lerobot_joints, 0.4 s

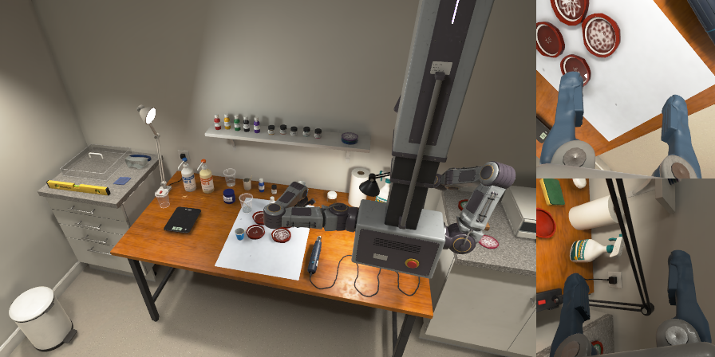R joints 166 16 22 132 -8 18 64, 418 -56 500, 71 55 -43, 38 22 90, 72. L joints 85 113 94 134 74 15 52, 236 448 278, 31 17 -94, -79 -50 -35, 72. Torso joints 669. Base. Camera -1054 133 1482, 77 27 -58, 31 -95 -4
{"right_j1.pos": 166.3, "right_j2.pos": 16.4, "right_j3.pos": 21.5, "right_j4.pos": 131.7, "right_j5.pos": -8.1, "right_j6.pos": 17.8, "right_j7.pos": 64.5, "right_grip.pos": 100, "left_j1.pos": 84.7, "left_j2.pos": 112.8, "left_j3.pos": 93.6, "left_j4.pos": 134.3, "left_j5.pos": 73.9, "left_j6.pos": 15.0, "left_j7.pos": 51.9, "left_grip.pos": 100, "t1.pos": 669.3, "forward.pos": 0.0, "left.pos": 0.0, "turn_left.pos": 0.0}

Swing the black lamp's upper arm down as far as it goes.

{"done": true}
